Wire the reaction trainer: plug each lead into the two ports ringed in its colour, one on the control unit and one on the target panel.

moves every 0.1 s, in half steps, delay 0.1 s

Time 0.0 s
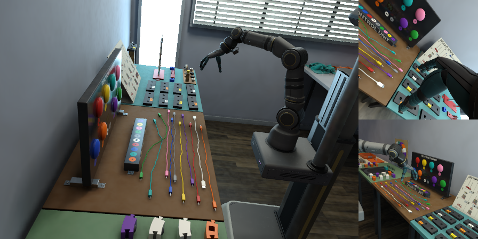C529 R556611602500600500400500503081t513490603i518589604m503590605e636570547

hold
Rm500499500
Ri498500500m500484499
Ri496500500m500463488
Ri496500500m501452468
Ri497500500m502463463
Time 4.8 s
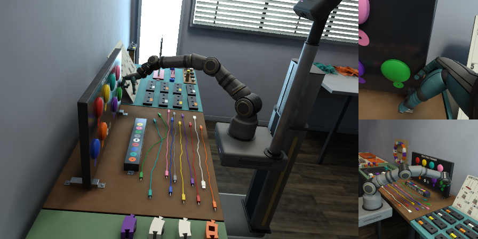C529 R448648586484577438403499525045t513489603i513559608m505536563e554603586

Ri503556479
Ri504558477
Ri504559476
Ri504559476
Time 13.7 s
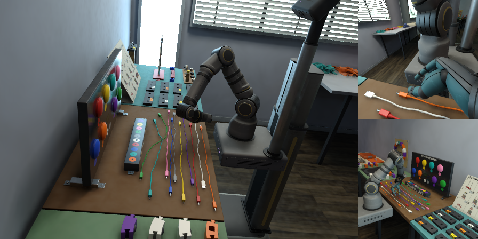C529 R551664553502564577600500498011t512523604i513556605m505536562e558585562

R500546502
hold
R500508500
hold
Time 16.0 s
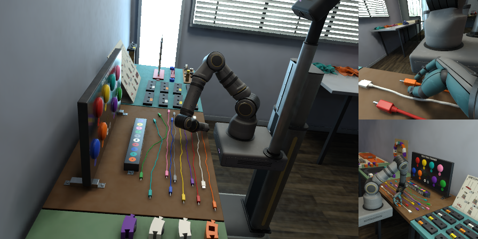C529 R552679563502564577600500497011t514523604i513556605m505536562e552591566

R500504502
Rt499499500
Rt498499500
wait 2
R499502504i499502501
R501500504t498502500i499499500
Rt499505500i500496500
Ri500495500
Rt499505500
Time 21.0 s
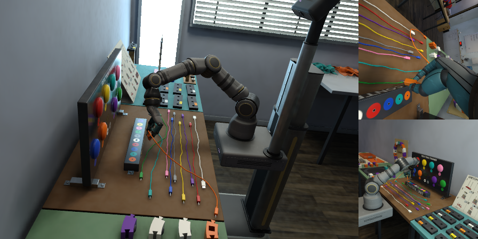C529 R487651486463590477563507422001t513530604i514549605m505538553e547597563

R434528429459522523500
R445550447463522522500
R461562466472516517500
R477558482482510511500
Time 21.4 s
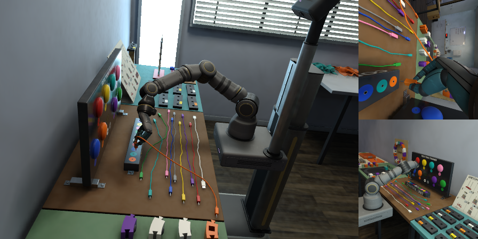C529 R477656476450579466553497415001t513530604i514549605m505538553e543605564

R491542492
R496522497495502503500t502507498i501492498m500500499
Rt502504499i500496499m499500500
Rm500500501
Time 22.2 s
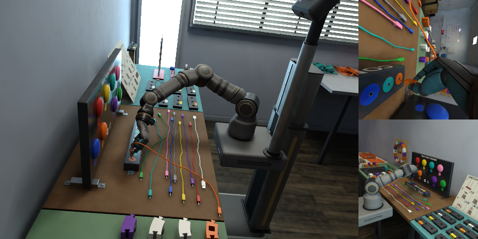C529 R476661475447576463552495414002t514529604i513550605m505537555e541608565

R502498502500500498500
R506498503503500494500
R506500501503500492500
R503504496503500492500
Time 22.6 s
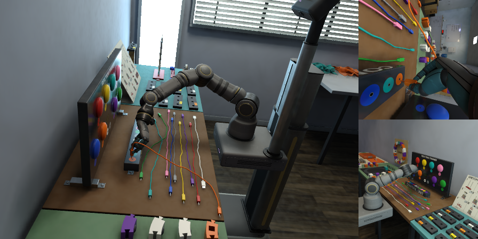C529 R476661475448578464551494414002t513529605i513549605m505537555e541608565

R501508494
R499510496
R498510498
hold
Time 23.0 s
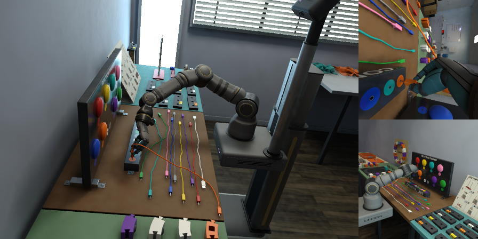C529 R476663474450579465551494414002t513529605i513549605m505537555e541609563

hold
hold
Rt501507498i501493498
Rt501508498i501492498
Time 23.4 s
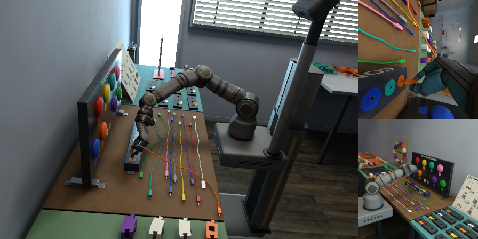C529 R476663474450579465551494414002t512529604i513549605m505537555e541609563

Rt502509497i502491497m500501499
R500502502502500500500t503516494i503484494
R501506504507500505500t504526488i505474487
R501510504515500509500t505531483i506469481
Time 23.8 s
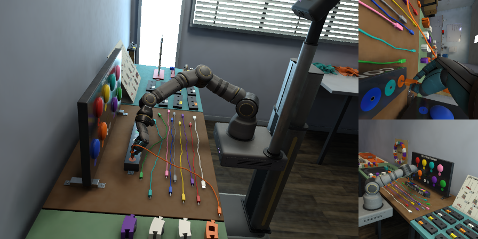C529 R476663474450579465551495414000t513530604i514549605m505538554e541608563

R501514504518500511500i506469481m500500499
R499516504518500511500i507468481
R497520506515500509500
R497518506511500506500i507469481
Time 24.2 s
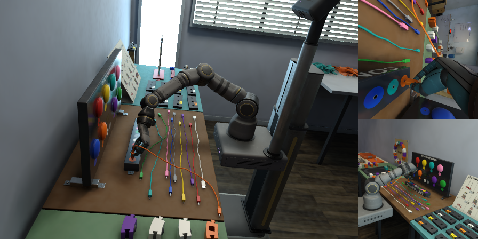C529 R477664474445579472552505414000t513531604i513549605m505538553e542605561

R495520507
R495520507
R495520507
R495518505
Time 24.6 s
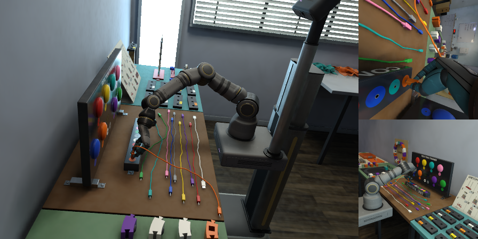C529 R476666475444579474551508415000t512532603i513550605m505538553e542605560

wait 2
R495504503t503517493i504481492
R497498504t500502500i500498500
R499490506t500499500i500501500
R505482507t500499500i500501500
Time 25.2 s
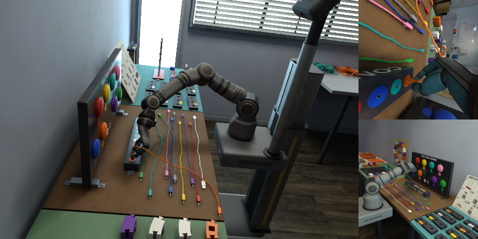C529 R476666475444579474551508415001t512530604i513551606m505538553e542605560

R518462511502500500500t500498499i500501499
R531444518504498499500i500501499
R543430522515490495500t500497500i500502500
R548428527526480491500t500496500i500502500m500500502
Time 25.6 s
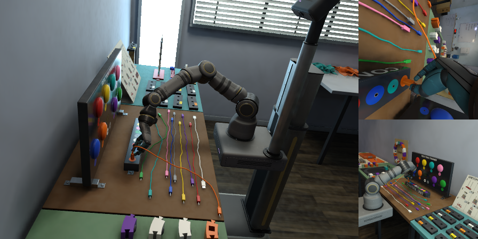C529 R479660477444579475552509415004t512529603i513553605m505538553e546599562

R544438539533472488500t501497501i500501500m500499504
R535454551537470486500m500499503
R524474569539468485500m500499506
R517490583539468485500t500499500
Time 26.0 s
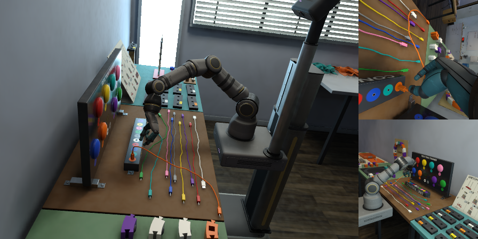C529 R486652483452586482563520425008t513525604i513555605m505537556e549594559

R512500592541468485500m500501503
R509504595541470485500m500500502
R509506597541470485500m500500502
R509506597541468485500m500500502
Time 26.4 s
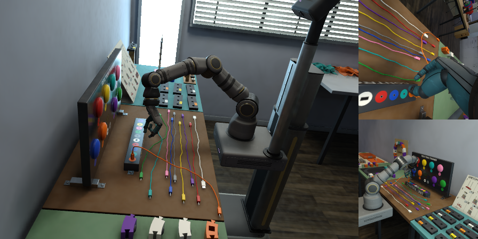C529 R488651497461592494576529442009t513524604i513555605m505536561e548595557

R509508597539468485500
R509508597541468485500
R509510595541468485500
R509508595541468485500
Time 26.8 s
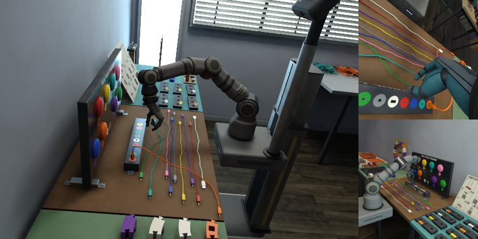C529 R490653512468594508587533463009t513524604i513555605m505536562e547596556

R509510595541470485500
R509508595539470485500
R511508596541470485500
R511508596541468485500
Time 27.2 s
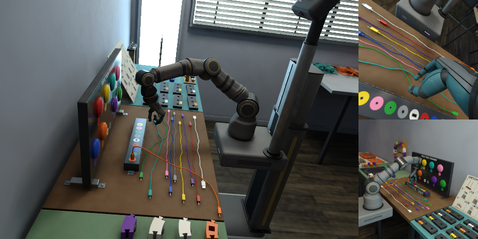C529 R491654527473593523594531485009t513524604i513555605m505536562e547596555

R511508596541468485500
R511510596539468485500
R511510594539470485500e504498513
R510514589539470485500
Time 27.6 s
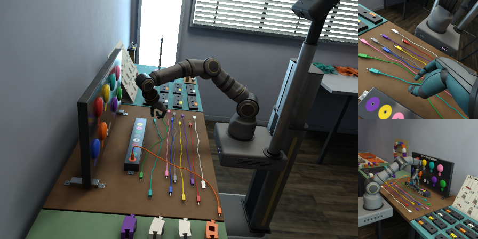C529 R493656542475589538597525507009t513524604i513555605m505536562e547595556

R507522581541470485500
R505534572541468487500
R502550557539468487500
R500562545539470487500
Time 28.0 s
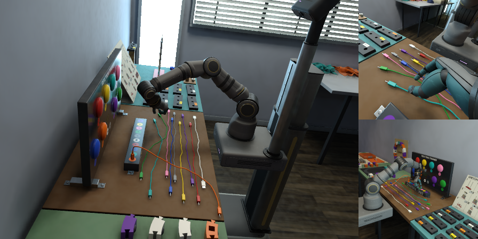C529 R494659555474581552595513528009t513524604i513555605m505536562e547596557

R498562530533474488500
R499554518526480491500
R498536510515488495500
hold
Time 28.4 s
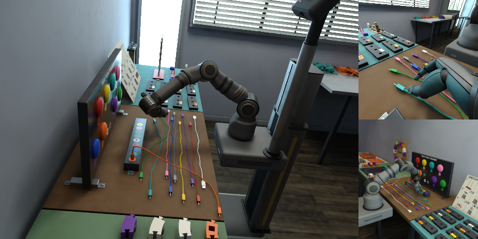C529 R494668560471573562591501542009t513524604i513555605m505536562e544601555

hold
hold
hold
R499512508506502503500
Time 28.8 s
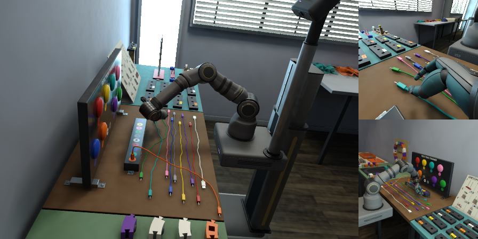C529 R494670560470572563590500543009t513524604i513555605m505536562e543602554

R497524516511504504500
R494536523515504507500
R493542527517506507500
R493538527
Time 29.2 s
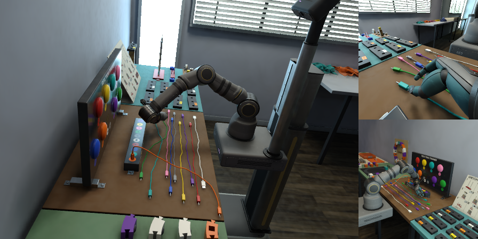C529 R493674563470567568591500541009t513524604i513555605m505536562e541605553

R491532527
R491524525
R492520523
hold
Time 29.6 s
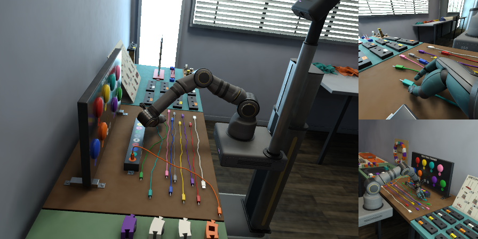C529 R492678567470564570592500540009t513524604i513555605m505536562e540608554

R496508509
hold
Rt500501500i500498500
Rt499503500i500496500
Ri500496500
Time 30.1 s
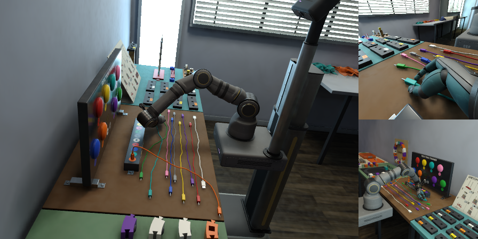C529 R491679568470564570592500540008t513525604i513554605m505536562e540609554

Rt499503500i500495500
Rt499503500i500495500
Rt500503500i501495500
Rt500501500i501498499
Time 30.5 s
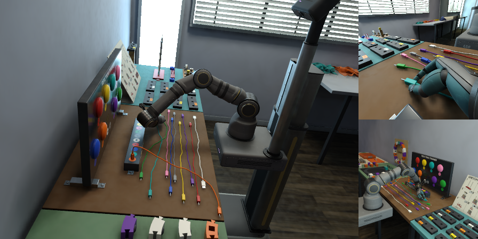C529 R491679568470564570592500540004t513527604i513550606m505537562e540609554

Rt500505498i501494497m500500499
Rt500510497i501490496m500500497
Rt500508497i501492497
Rt500504499i501496499m500500497
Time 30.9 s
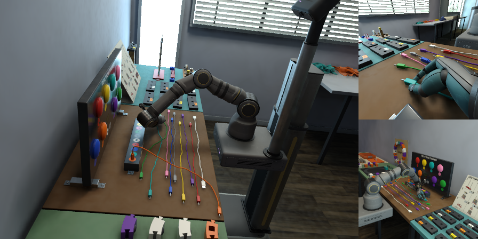C529 R491679568470564570592500540002t514528604i513548605m505537560e540609554

Rm500500497
Rt499504499
Rm500500497
hold
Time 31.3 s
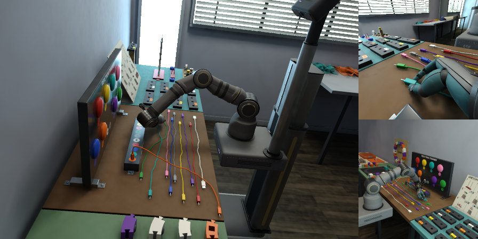C529 R491679568470564570592500540003t514528604i514549605m505537557e540609554

hold
R501474494
R501452486498502502500
R497432473489508504500
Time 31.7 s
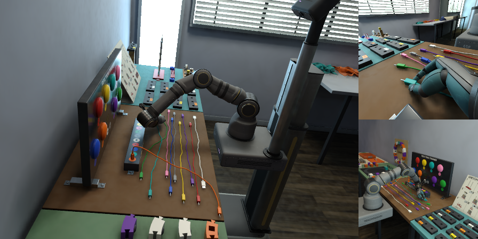C529 R491678568470564570592500540003t513528604i514549605m505537556e540607554

R495430460478514508500
R491434448468522510500
R491440439461526513500e511480508
R490444435459528515500t502504499i500496499
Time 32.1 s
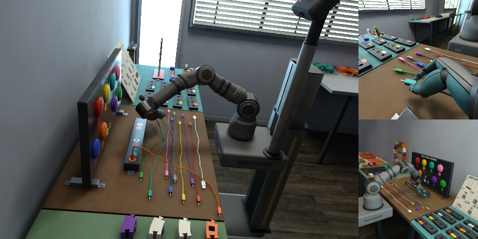C529 R490668561472571565594508532003t512528604i514549605m505537556e543603554

R488448431459528515500
R489452429459528515500
R489458427459528515500
R489464425457528514500
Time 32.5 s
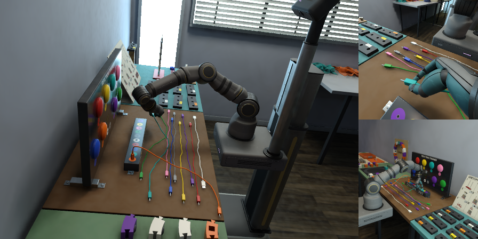C529 R489660550475582552597521515003t514528604i513549605m505537556e543601554

R488470423457528514500
R488478421457528514500
R489482419457528514500
R489486417457528514500
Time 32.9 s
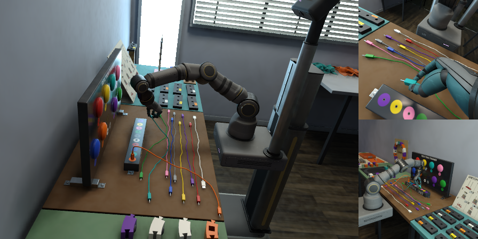C529 R487656537475590536595529494003t514528604i513549605m505537556e543601553

R489486417456528516500t500506498i501494498
R489488417458528517500t500505499i501495499
R491486417458528517500t500506498i501494498
R491488417457528514500t501507498i501492497m500501499
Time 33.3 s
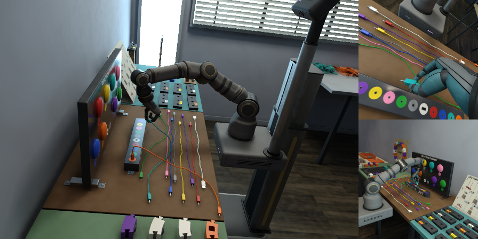C529 R485654524471594519590534473002t513528604i513549606m505537555e544600554

R491488417457528514500t501508498i501491497m500501498
R489488417457528514500t501510498i501490497
R489488417457528514500t502511497i502490496
R491488415457528514500i502489496m500500499e509492528
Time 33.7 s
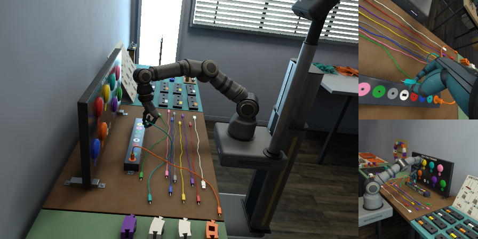C529 R484653510465594503582532452002t513528604i513548605m505538554e545599557

R491488417457528514500
R491488417456528516500t501511496
R491492419456528516500
R487500424456528516500
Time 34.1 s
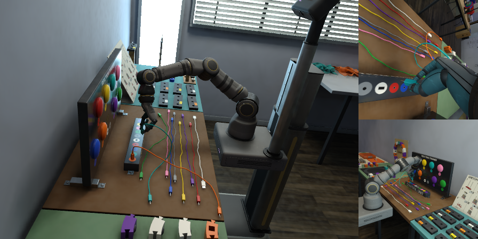C529 R482651496457590488571525434002t514529604i514548605m505538553e546597561

R484514434457528514500
R479532449459528515500
R476548467461526513500
R479554482470520511500
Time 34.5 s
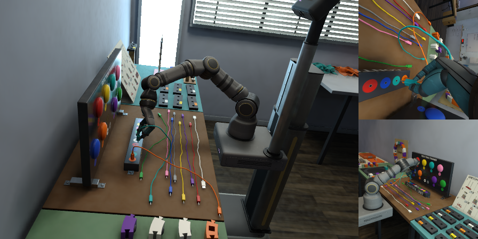C529 R479653486448582476558514420002t514529604i514548605m505538553e546599566

R485550491
R492536497491506504500t501509497i501491496
Rt501505499i501494498
Rt501504499i501496499m500500501
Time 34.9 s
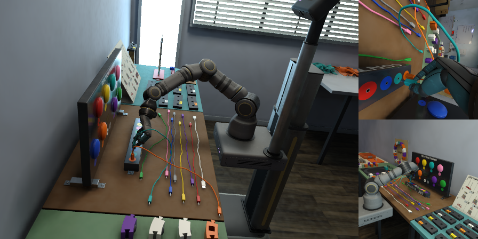C529 R476660484443577471552507415002t514529604i513548605m505538553e545603569

R500502502
Rm500499502
Ri500495498
hold
